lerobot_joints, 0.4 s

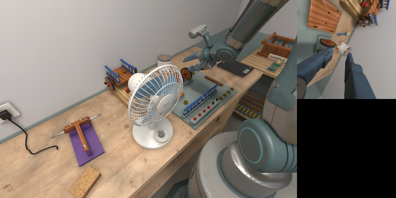R joints 49 12 139 -52 -33 103, 448 -315 255, 78 -24 -58, 61 6 79, 38. Torso joints 273. Base. Camera 135 322 658, 49 -52 -70, -75 -66 -4
{"j1.pos": 48.7, "j2.pos": 12.3, "j3.pos": 139.2, "j4.pos": -51.8, "j5.pos": -32.8, "j6.pos": 103.4, "grip.pos": 42, "t1.pos": 273.1, "forward.pos": 0.0, "left.pos": 0.0, "turn_left.pos": 0.0}

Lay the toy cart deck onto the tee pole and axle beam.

{"j1.pos": 49.4, "j2.pos": 25.4, "j3.pos": 138.8, "j4.pos": -51.2, "j5.pos": -32.2, "j6.pos": 103.4, "grip.pos": 42, "t1.pos": 273.1, "forward.pos": 0.0, "left.pos": 0.0, "turn_left.pos": 0.0}
